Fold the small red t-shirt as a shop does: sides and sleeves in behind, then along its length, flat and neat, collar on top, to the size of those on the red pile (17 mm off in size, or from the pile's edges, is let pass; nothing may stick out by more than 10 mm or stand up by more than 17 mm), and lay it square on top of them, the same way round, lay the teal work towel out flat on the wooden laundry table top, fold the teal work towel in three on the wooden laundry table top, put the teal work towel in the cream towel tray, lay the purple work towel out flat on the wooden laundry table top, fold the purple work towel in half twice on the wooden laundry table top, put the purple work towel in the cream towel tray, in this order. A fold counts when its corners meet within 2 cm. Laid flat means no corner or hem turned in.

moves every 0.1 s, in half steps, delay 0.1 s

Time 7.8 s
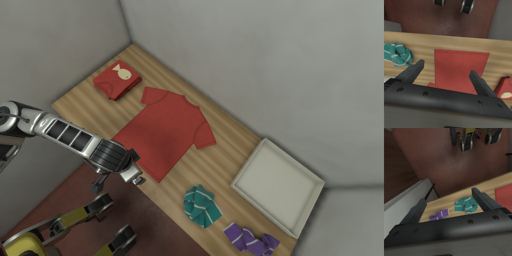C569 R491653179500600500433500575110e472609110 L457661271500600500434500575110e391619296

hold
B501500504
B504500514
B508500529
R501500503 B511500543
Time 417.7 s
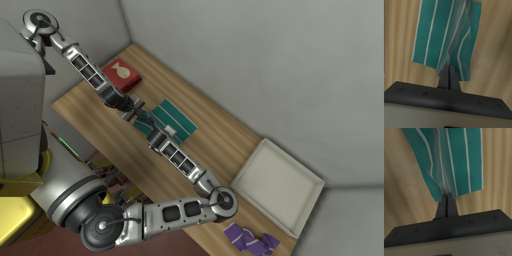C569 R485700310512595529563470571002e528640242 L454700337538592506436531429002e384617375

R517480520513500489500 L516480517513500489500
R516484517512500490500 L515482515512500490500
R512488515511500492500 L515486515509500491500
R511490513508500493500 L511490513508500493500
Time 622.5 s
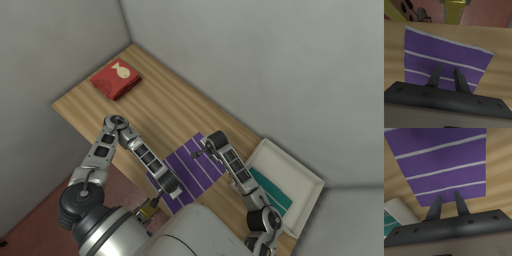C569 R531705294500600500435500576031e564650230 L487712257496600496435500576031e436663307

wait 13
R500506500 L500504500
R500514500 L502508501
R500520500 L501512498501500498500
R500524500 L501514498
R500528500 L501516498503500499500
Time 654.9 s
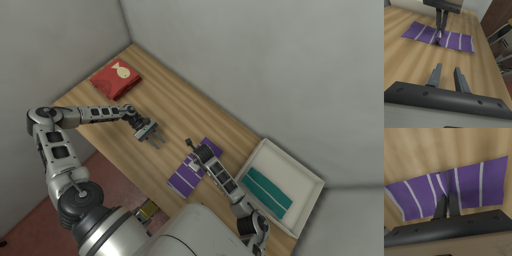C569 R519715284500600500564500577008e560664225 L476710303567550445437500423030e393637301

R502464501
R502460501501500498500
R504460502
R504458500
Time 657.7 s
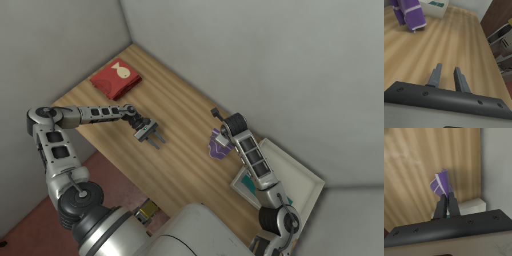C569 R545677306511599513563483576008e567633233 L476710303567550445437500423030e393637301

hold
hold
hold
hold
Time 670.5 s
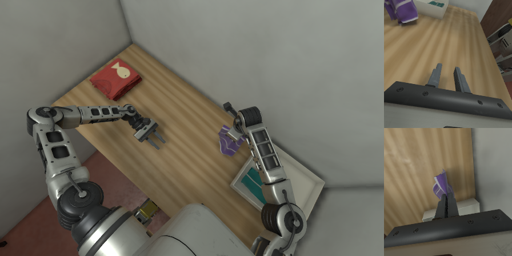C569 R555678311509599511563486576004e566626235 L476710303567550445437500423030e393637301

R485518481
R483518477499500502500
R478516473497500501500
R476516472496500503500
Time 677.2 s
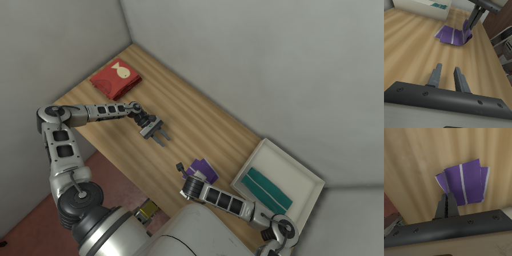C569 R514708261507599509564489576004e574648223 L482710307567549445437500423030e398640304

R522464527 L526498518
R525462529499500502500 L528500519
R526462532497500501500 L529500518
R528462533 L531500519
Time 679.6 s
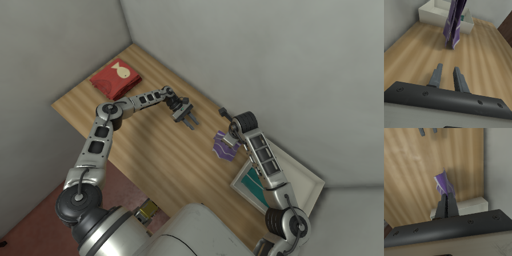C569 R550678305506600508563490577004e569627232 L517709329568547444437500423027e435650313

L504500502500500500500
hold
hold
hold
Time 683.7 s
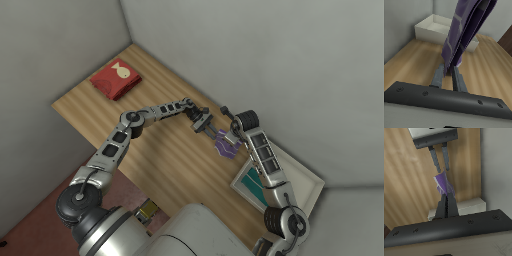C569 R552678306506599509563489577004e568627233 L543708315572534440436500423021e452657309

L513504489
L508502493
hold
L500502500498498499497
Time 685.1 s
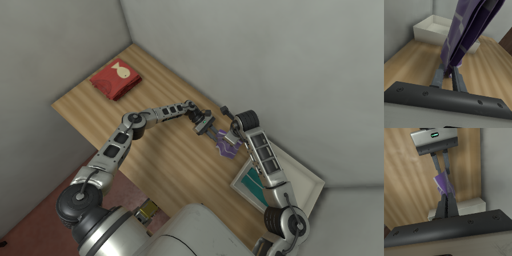C569 R552678306506599509563489577004e568627233 L546709313573534440437500423020e454658308

L501498507
L502498510500500500497
hold
L503500504500500500497
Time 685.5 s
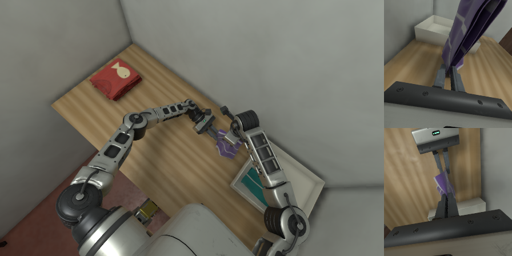C569 R552678306506599509563489577004e568627233 L546709314573534440436500423014e455658308

hold
L502500501500500500497
hold
L500500500500500500497
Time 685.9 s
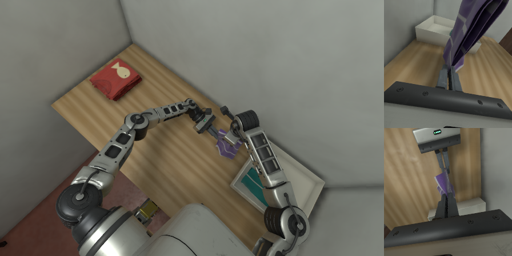C569 R552678306506599509563489577004e568627233 L547709315573533440436500423006e456658308

hold
hold
hold
hold
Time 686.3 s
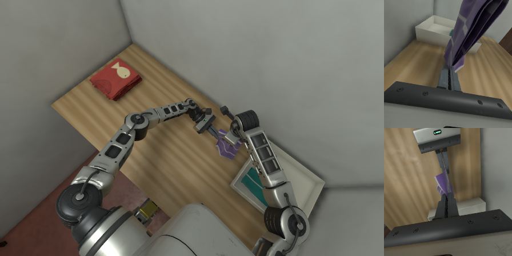C569 R552678306506599509563489577004e568627233 L547709315573533440436500423003e457658308

L500500500500500500507
hold
hold
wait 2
R498500499 L503498504505500498500
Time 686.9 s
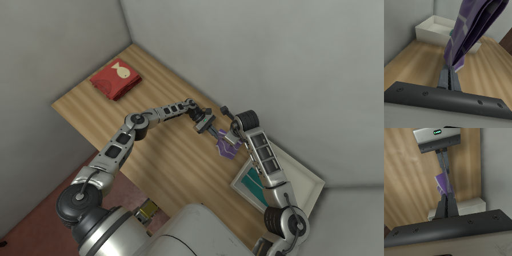C569 R552678306506599509563489577004e568627233 L547709315573533440436500423003e457658308

R497500496501500498500 L505498507510500494500
R497500496 L508496511513500493500
R496500495501500498500 L509496509513500493500
R495500493503500499500 L511492510514500491500
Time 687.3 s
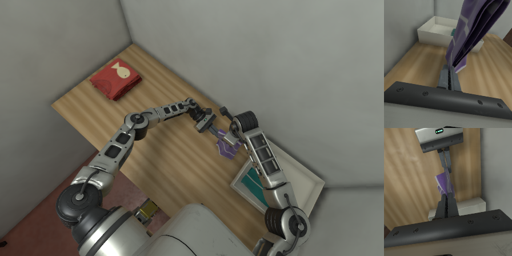C569 R551678306507599509563488577004e569627232 L548708317574535443436508423003e456657308

R495500493503500499500 L510492512516500490500
R495500493501500498500 L510492512517500489500
R493500492501500498500 L508492511517500489500
R491500491504500497500 L505492507520502488500
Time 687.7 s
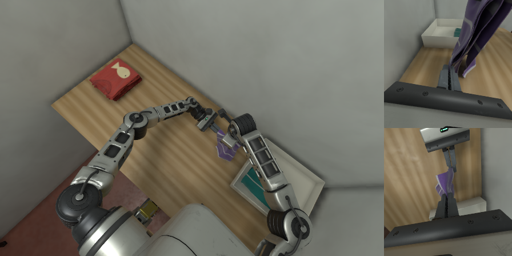C569 R550678304508599511563486576004e570627231 L550707319577536447438522425003e456657308

R490500488 L504490505520502488500
R489502487503500499500 L501488503520502488500
R489504487504500497500 L500488500522502489500
R488504485505500496500 L500486500522502489500
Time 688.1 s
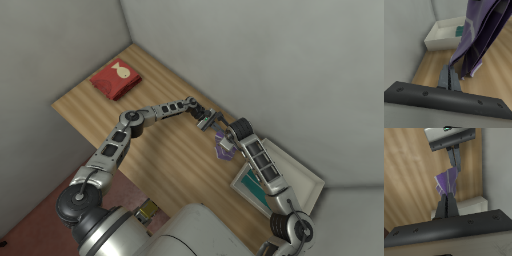C569 R548678302510599513563484576004e572628230 L551704320579537451439539431003e453656309

R486504484505500498500 L500484500522504489500e480488508
R486508484505500498500 L500484500523504487500e480488508
R485510481504500497500 L500484500524504488500
R482510479504500497500 L498486499524504488500
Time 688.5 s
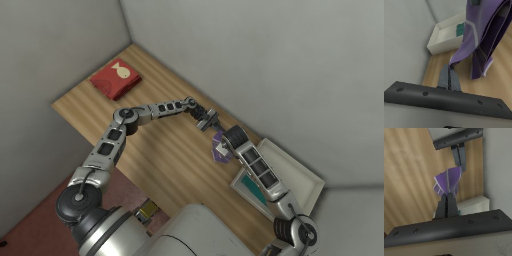C569 R545680298512598517563479575004e575628227 L551701320581538456442555440003e448654311

R483510477506500497500 L498484499523504487500
R483512477506500497500 L497486496523504487500
R481512476506500497500 L495488493522506489500
R481514476508500497500 L490488488519506490500
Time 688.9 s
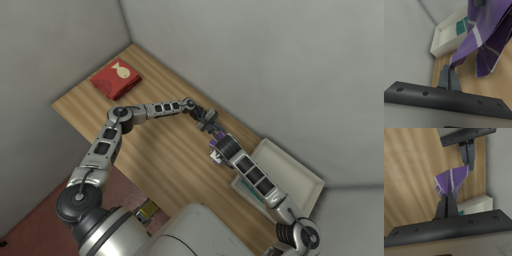C569 R541682293515597521563474574004e577630225 L550698319583538460446570454003e443653312

R479516475508500497500 L488488485519506490500
R477518474508500497500 L483488480522506489500
R478520473508500497500 L480490478522508489500
R476522472508500497500 L481492476519508490500
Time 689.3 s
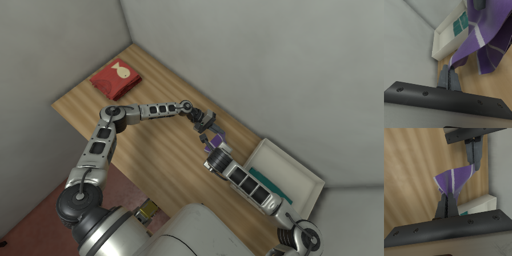C569 R536686288517595528562468572004e579632223 L547695315585537462450580468003e437653312

R476524472508500497500 L481496476519506490500
R476526472508502497500 L477500474518506491500
R476526469508502497500 L476502472515508492500
R476526469508500497500 L477504470514508491500
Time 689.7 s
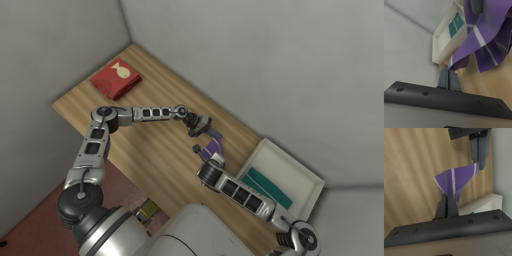C569 R531691282519592534562463569004e579635222 L543695310585537463455587482003e430653312

R475530471508500497500 L476506469513506493500
R475532471508500497500 L474508468514506494500
R475530471508500497500 L473508470514506494500e467516485
R476528472508500497500 L473508470513506493500e467522481
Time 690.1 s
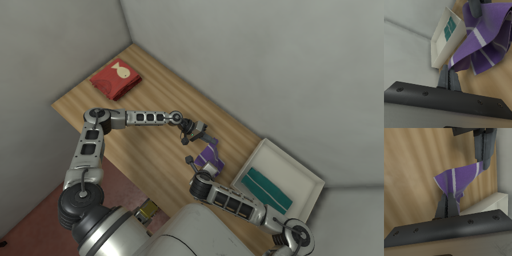C569 R526697275520590539562457566004e579640221 L537696303585536462459591494003e424654310

R478528473508500497500 L476508469510506494500e472520481
R480526474508500497500 L478510473510506494500e475518483
R481526476505500498500 L478510473509504496500e475516483
R481524476504500497500 L480510474508504497500e477516483
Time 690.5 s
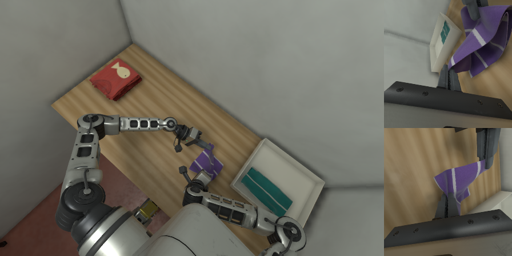C569 R521703269522587545561452563004e577645221 L532698297585535462463593503003e417659306

R483522477504500497500 L481510476508504497500e480510487
R483520480504500497500 L482512479505504498500e481512485
R485520481503500499500 L482510479505502498500e482512484
R484518483503500499500 L483510480505502498500e483512484
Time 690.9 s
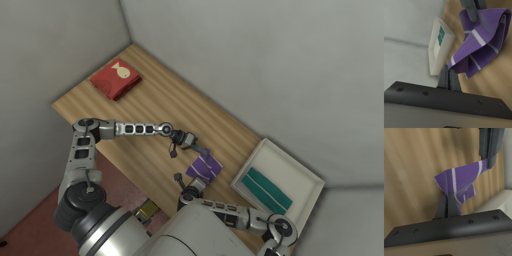C569 R517708265523585547560449562004e574649222 L528700292585536461464593509003e412661303

R486516484504500500500 L485510481506502497500e484510487
R488516485503500499500 L486510484505504498500e486510488
R490514488503500499500e490504506 L488508485e489508487
L493504492503502499500
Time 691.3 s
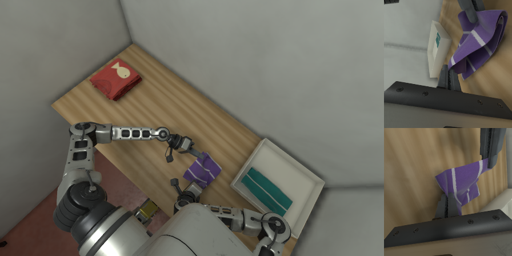C569 R514712261524584549560448560004e572653223 L524702288585537461466593514003e409664300

R499502497
hold
R500500500
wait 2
L499494497
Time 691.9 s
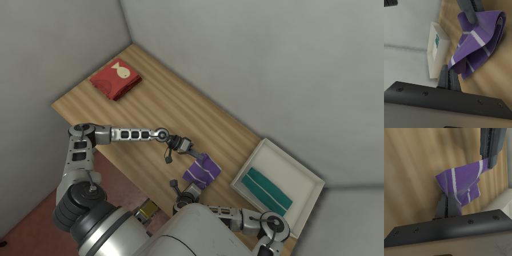C569 R514712261524584549560447560004e571653223 L524703287585537461466593515003e408664299

R500500500501500498500 L497488496501504503500
R500500500503500499500 L497484494502506505500
L497482494503508504500
R502500501502500501500 L497480489503510504500
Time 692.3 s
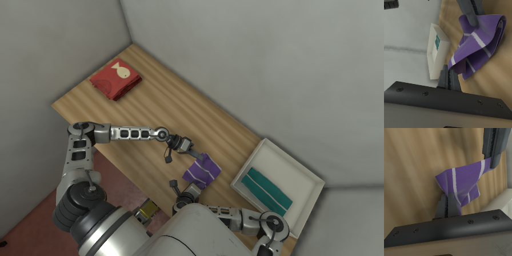C569 R514712261524583550560447560004e571653223 L523701286583538460465592516003e408662300

R502498501502500501500 L499478488503510506500
R502498501502500501500 L501480489503510506500
R500498500504500502500 L501482489503510506500
R500500500 L504486488503512508500
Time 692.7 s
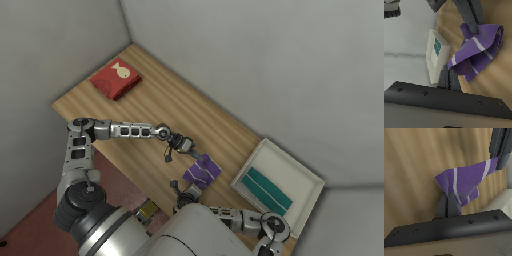C569 R514712261523583551560446559004e571653223 L523696284578543455463590521003e409659303

R500500500502500501500 L507490490503512506500
R502500501504502502500 L511496492504514505500
R500500500504502502500 L513498489503516504500
R500500500504502502500 L515498488503516504500
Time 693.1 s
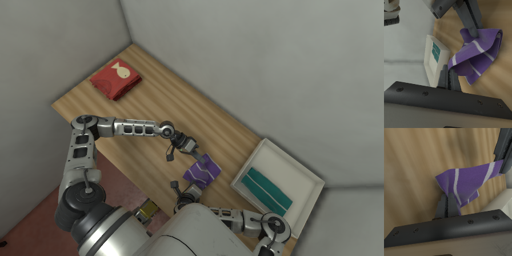C569 R514712261523582553561446557004e572653222 L524694282573547450461588526003e414658305

R502500501504502502500 L516498486503516504500
L519500485505516503500
R500500500502502501500 L520500483504514502500
R500498500504502502500 L519500485504512502500
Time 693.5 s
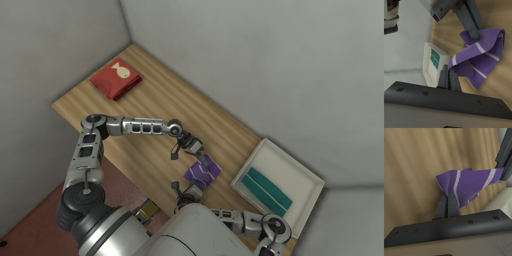C569 R514712262522580555563445555004e572654222 L528694278564550442463586534003e421660307

L516500486504512502500
R500500500502502501500 L515498488502510501500
R500500500 L513498489501508503500
L507500495
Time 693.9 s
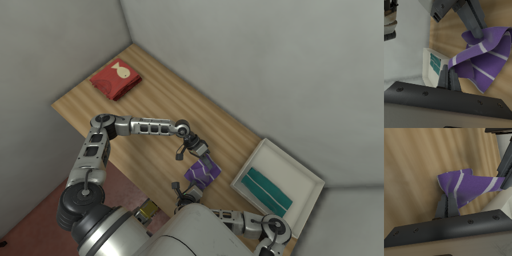C569 R515711262522580556564445553004e572654221 L532694275558552437465585539003e428661307

hold
hold
hold
hold
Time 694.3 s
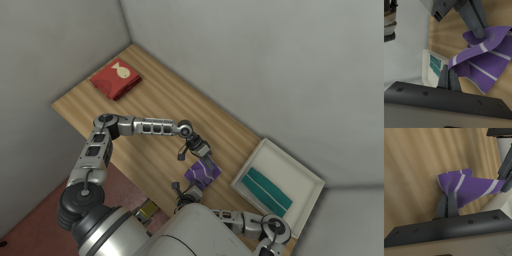C569 R515711262523579556564444553004e572654221 L533694275556553436465585540003e430661308

hold
Re500494504 L504498493503504499500
R502500501e500486509 L507498488504506500500
R502500501500500500500e499484511 L511498483506508501500
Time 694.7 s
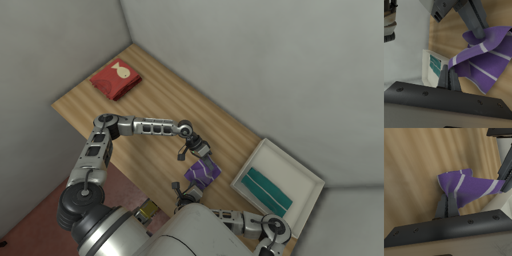C569 R515711262523579556564444553004e572654222 L533694274555554436465584541003e430661308

R502500501500502500500e497486510 L512498481506510501500
R503502499e499490506 L515496481507512499500
R504502500500502500500 L515498481509514500500
L516498482509514500500
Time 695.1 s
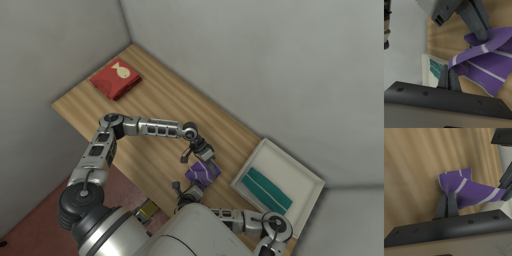C569 R515711262523579556565444552004e572651223 L535694270550557435468582547003e436661308

R502500501500502500500 L518496482509514500500
R502500501500504500500 L516498483511516501500
R502500501 L515498485511516501500
R502502501500502500500 L513498489511516501500
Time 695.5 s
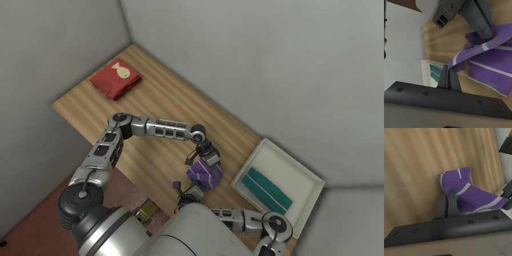C569 R516711262525579556566444550004e572651223 L539694266542562434474578557003e444660309

R502502501 L511498492511516501500
R500502500 L508500497506510501500
R502502501 L506504501504504500500
L507508504
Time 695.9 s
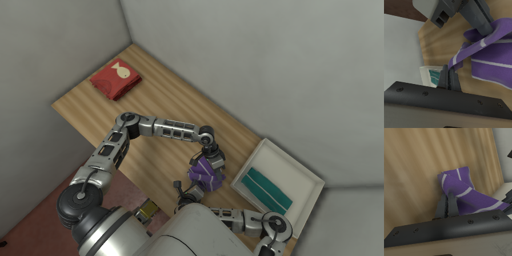C569 R517711262526579556567444549004e572651223 L541694264534567434480573565003e450658309

L509514505500498500500
R500504500 L510518507
L510518512498496499500
R502504501 L510518512
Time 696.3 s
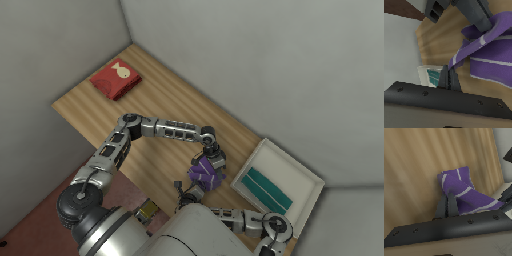C569 R517712262525579556567444549004e572651223 L543697266534568435479573565003e452659308

L511518510500498500500
R500502500 L510516507
L506514505
R498502499 L503508506
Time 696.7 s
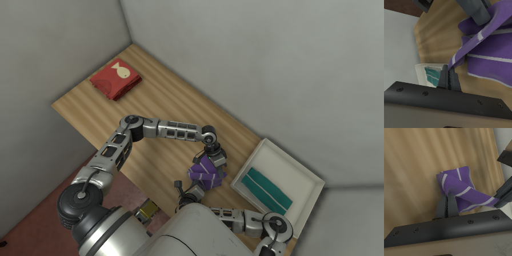C569 R517712262525579556567444549004e572651223 L545700268535568435479573565003e453660307

L501502503500498500500
hold
hold
L500502504500498500500e495494504
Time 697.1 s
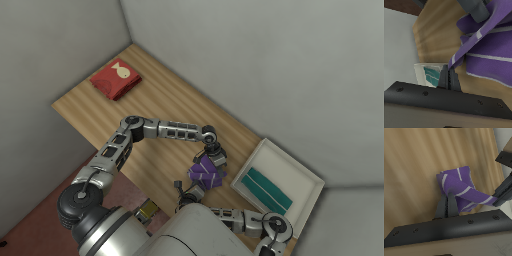C569 R517712262525579556567444549004e572651223 L545701268536568436478573565003e453661307

L499502511498494499500
R497502501 L497504514498492499500
L494506515498492499500
L493508517499490497500
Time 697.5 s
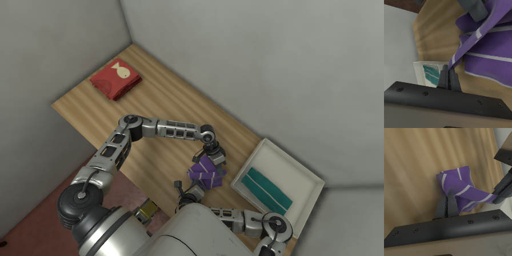C569 R517712262525579556567444549004e572651223 L544702270538567436476574563003e452660307

R498502499498500499500 L493508517499490497500
L491510518498490499500
R497502501 L492510520498488499500
R497502501 L490510519498486499500
